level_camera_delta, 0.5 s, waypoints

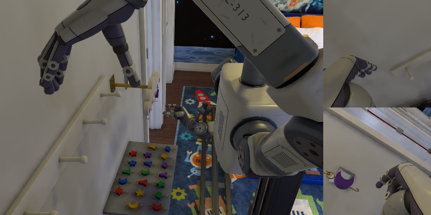R 25 816 1270, -98 -13 18, 17 5 98, 38, tips 15 10 125, 15 82 125, 6 44 73, -10 40 63, -21 39 57. L -100 199 394, 0 100 0, 100 0 -1, 96, tips 15 12 123, 21 -106 124, 4 -106 125, -13 -107 122, -28 -104 102. Base. Camera 1120, 0 53 85, 100 0 0

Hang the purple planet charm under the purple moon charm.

R510630446484508434499t500501500i500501500m500500500r500500503l500500503 L500500501 B500500500
